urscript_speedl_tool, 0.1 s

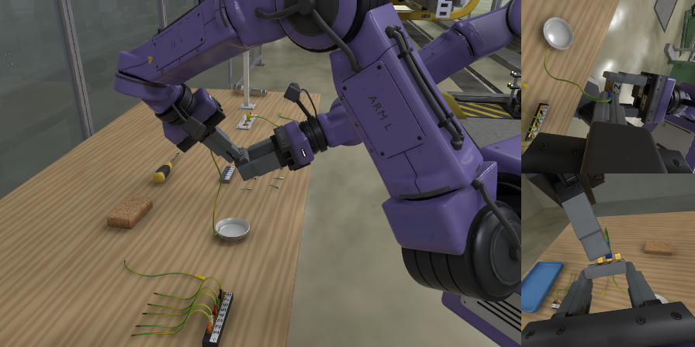R -29 338 723, -92 39 -10, -11 -2 99, 49. L -55 307 712, 59 74 33, 76 -64 9, 4. Camera 563, 0 44 90, 100 0 0

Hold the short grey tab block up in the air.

speedl(in_tool([0.000, 0.000, 0.000, 0.00, 0.00, 0.00]), a=5) # right
rq_move(148) # right
speedl(in_tool([-0.008, -0.001, 0.002, -0.01, 0.25, 0.02]), a=5) # left
rq_move(255) # left
